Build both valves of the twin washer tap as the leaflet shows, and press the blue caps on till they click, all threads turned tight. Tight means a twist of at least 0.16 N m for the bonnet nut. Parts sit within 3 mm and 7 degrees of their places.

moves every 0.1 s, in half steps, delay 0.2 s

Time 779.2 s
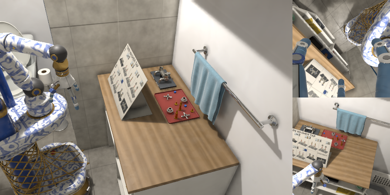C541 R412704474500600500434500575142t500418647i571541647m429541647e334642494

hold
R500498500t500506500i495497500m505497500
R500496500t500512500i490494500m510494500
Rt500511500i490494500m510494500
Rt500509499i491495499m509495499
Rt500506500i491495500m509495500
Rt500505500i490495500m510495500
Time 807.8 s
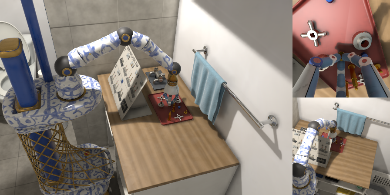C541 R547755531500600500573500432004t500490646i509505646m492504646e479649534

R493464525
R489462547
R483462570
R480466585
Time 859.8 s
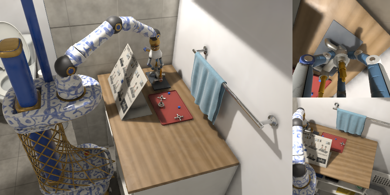C541 R527741609510599503593489536033t500476646i521513646m479513646e462646561

R500500500498486501500t500498500i501501500m498501500
R500500500496468501500t500498500i502501500m498501500
R500500500494446500500t500496500i503502500m497502500
R500500500494430500500t500497500i503501500
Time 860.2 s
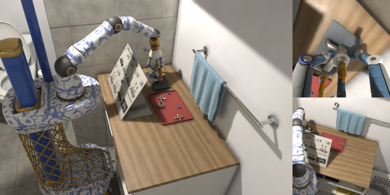C541 R527741609510599503591490539037t500474646i522514646m477514646e463646561

R500500500494424500500i503501500
R500500500492424500500t500498500
R500500500492422500500i502501500m499500500
R500500500494422502500
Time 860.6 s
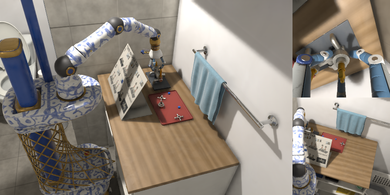C541 R527741609509600503563492577043t500470646i525515646m474515646e465647559

R499500498494424502500m499500500
R500500500494422502500i501500500
R500502500494422502500
R500500500496424501500
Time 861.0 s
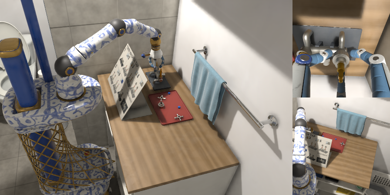C541 R527741608507600502511497599046t500469646i527516646m473515646e468648556

R500500500496424501500
R500500500496422501500
R500500500496422501500
R500500500496422501500
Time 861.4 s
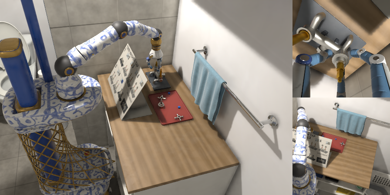C541 R527741609506600502455501589047t500469646i527516646m473515646e470650554

R500500500496422501500
R500500500498422501500
R500500500498424501500
R500500500498424501500
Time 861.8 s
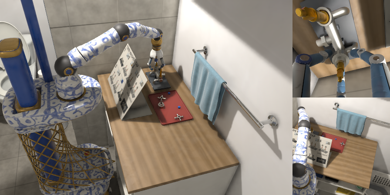C541 R527741609504600501413502549047t500469646i527516646m473515646e473653552

R500500500499422502500
R500500500499422502500
R500500500499422502500
R500500500499426502500
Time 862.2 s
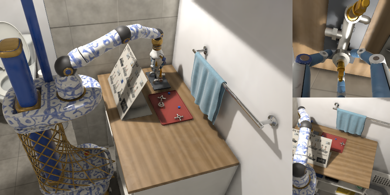C541 R527741609502600501400502493047t500469646i528516646m473515646e475655550

R499500498498440501500
R502500499500456500500
R500498500501476502500
R500500500
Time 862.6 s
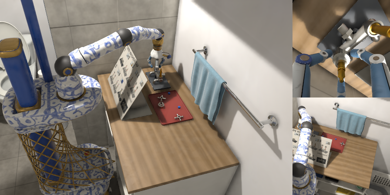C541 R527742608500600500417500444047t500469646i528516646m473515646e476658549

hold
hold
Rt500501500i498499500m502499500
Rt500504500i496498500m503498500
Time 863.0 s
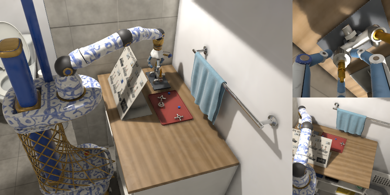C541 R527742609499600500424500435047t500469646i528516646m473515646e477659549

hold
Rt500503501i496498501m503498501
Rt500503501i496498501m503498501
Rt500499500i500499500m500501500
Rt500503498i495497497m505497497
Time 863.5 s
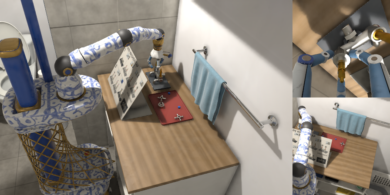C541 R527742609499600500424500435040t500472646i524514647m476514646e477659549

Rt500505498i492495496m507496497
R500500500500508500500t500504498i494496497m505497498
R500498500499544498500t500505499i493496498m505497499
R500498500499584498500t500506498i491495497m506496498
R500498500500602500500t500507498i489494496m507495497
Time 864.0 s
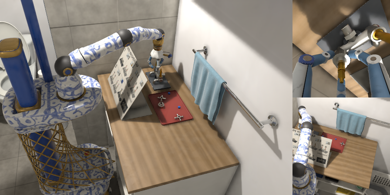C541 R527742608499600500423500436035t500474646i523513646m479512645e477659549

R500498500500606500500t500509497i488493495m509495496
R500498500500606500500t500510496i487493494m511494495
R500498500500606500500t500511496i486492494m512493495
R499498498498606501500
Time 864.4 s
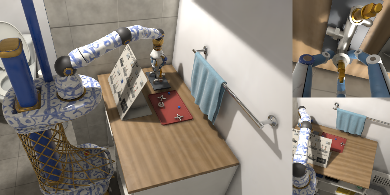C541 R527742609500600501400500501034t500474646i522513646m480512645e475657551

R499498498498606501500
R499498498498608499500
R499498498499608498500
R499498498500606500500
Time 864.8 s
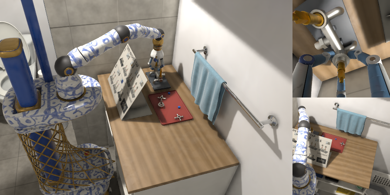C541 R528742609500600500424500565033t500475646i521513646m479511646e473655554

R499498498500606500500
R498498501498606501500
R498498499500608500500
R499498498500606500500i487491494m513493494
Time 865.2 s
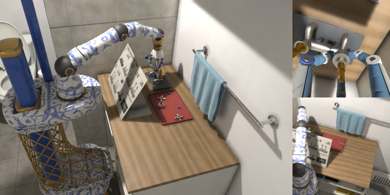C541 R528742609501600500503500600033t500475646i521513646m479512646e470654557

R499498498500606500500
R498498501500606500500
R498498501500606500500
R500498500500606500500
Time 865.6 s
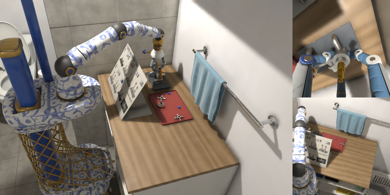C541 R528742608500600500574500568033t500475646i522513646m479512646e468654560

R500498500500606500500
R500498500499606498500
R500498500499606498500
R500498500500606500500
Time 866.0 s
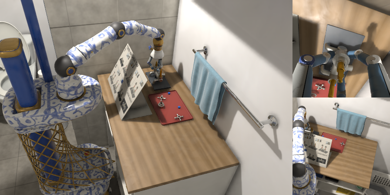C541 R527742608499600500600501495033t500475646i522513646m479512646e466655562

R500498500500606500500
R501498502499608498500
R501496502499606498500
R502496499499606498500
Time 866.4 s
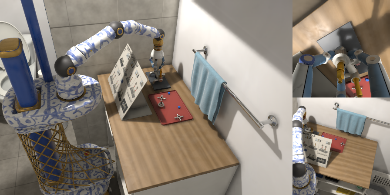C541 R527742608499600500567501425033t500475646i521513646m479512646e464655565

R502498499499606498500
R502496499501608498500
R502496499501608498500
R502496499500606500500
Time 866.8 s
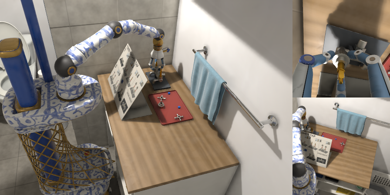C541 R527742609499600500493500400033t500475646i521513646m479512646e462656568

R502496499500598500500
R502496499499562498500
hold
hold
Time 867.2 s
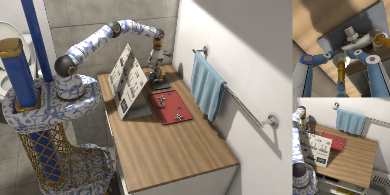C541 R527742609499600501425500433033t500475646i521513646m479512646e460657570

R504496499500500500500
hold
hold
R500500500500500500500
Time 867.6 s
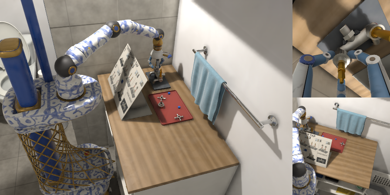C541 R527742609500600501419500442033t500475646i521513646m479512646e459657570

hold
hold
hold
R500500500
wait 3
Rt500509496i488491494m513494494
R502498499t500504498i494496497m506497497
R504496499t500499500i500500501m500500501
R503496497499502498500i501500500m499500500
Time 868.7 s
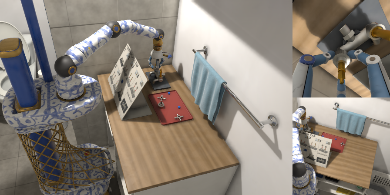C541 R527742609499600501419500442033t500475646i522513646m480512645e460657570

R501496498499494498500t500498500i501500500m499500500
R500498500500456500500t500498500i502501499m499500499
R500500500501416502500t500497500i503502500m498501499
R499500498501398502500
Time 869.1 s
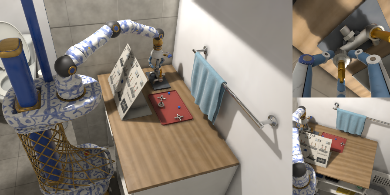C541 R527742609500600500419500441037t500474646i523514647m477513646e459657570

R499500498500394500500
R500500500500394500500
R500500500500394500500t500499501i501500500m499501501
R500500500501394502500
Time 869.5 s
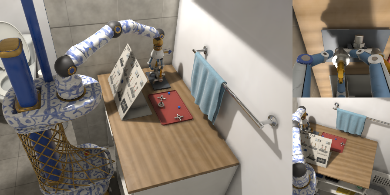C541 R527742608500600500486500401042t500471646i525515647m475514646e461656568

R500498500501394502500i501500500m499501501
R500500500500392500500t500499500
R500500500500392500500m499500500
R498500501501394502500
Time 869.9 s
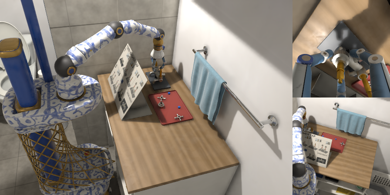C541 R528742609500600500561500421044t500470647i526515647m474515646e464655565

R500500500501394502500
R500500500500394500500
R500498500500394500500
R498498499500394500500
